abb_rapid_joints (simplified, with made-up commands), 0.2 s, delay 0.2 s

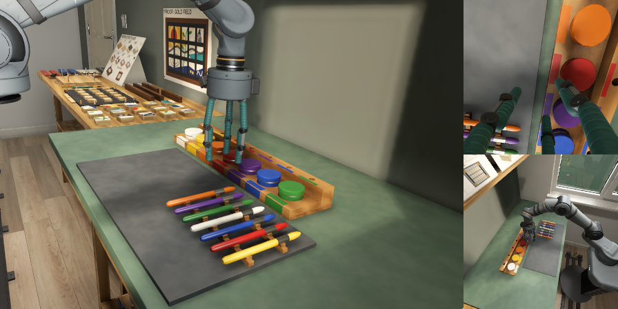R joints 36 -39 50 76 -18 65 26, 632 -65 867, -2 0 -100, 64 77 -1, 64. Torso joints 736. Base. Camera 183 -732 1158, 54 77 -34, 83 -56 5
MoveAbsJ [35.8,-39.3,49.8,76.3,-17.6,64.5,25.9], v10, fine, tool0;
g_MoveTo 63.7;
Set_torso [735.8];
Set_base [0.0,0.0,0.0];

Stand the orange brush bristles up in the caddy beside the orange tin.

MoveAbsJ [45.3,-43.2,43.2,93.0,-15.3,57.1,38.0], v400, fine, tool0;
g_MoveTo 29.6;
Set_base [0.0,0.1,0.0];
